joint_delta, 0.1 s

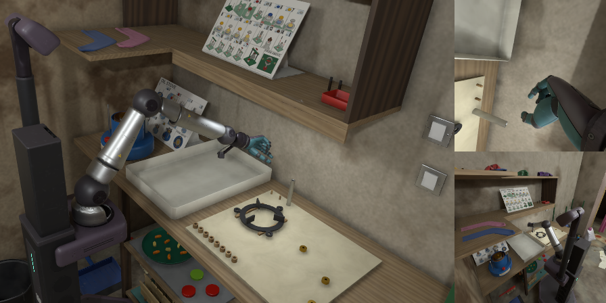R joints -2 39 -18 79 -26 -2 -33, 767 -166 194, 46 -72 -51, 84 55 -2, 20, tips 15 22 124, 15 72 126, 6 43 74, -10 40 66, -21 39 60. Torso joints 565. Base. Camera -425 -1140 1008, 62 64 -46, 75 -66 9

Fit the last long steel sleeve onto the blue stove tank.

R582556534436482481496501t500499500i499500500m500500500r500500500l500500500 B500500500
